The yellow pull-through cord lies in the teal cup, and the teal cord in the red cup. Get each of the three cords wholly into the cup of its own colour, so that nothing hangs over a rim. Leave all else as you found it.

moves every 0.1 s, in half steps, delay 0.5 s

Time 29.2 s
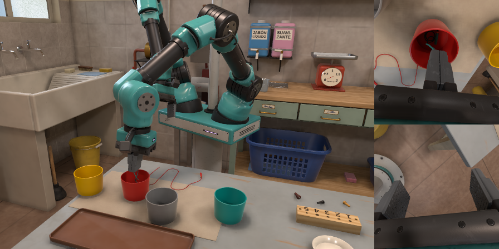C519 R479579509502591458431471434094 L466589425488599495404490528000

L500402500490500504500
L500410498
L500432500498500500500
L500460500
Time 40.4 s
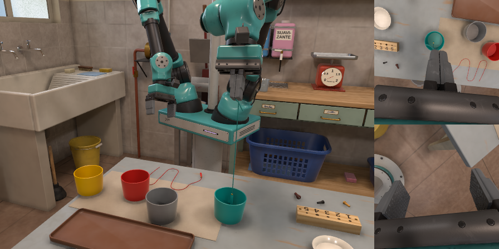C519 R479579509502591458431471434094 L528539402490591460406505534000

L502596498502500500500
L500596496
L504592494502500500500
L502584494
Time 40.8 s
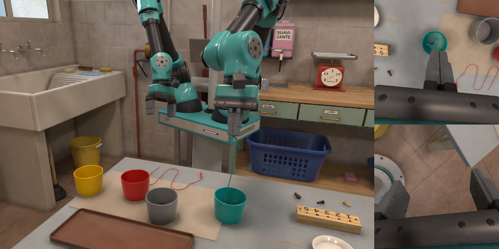C519 R479579509502591458431471434094 L529560402491592461406505534000

L502576496
L500556498500500500500
L502536498
L500520498
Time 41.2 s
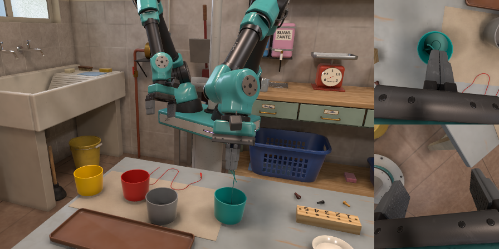C519 R479579509502591458431471434094 L529582401491592463406505534000

L500506500
hold
hold
hold
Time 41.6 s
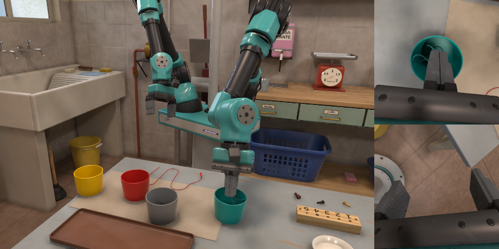C519 R479579509502591458431471434094 L529598400492593464406505534000

hold
hold
hold
hold
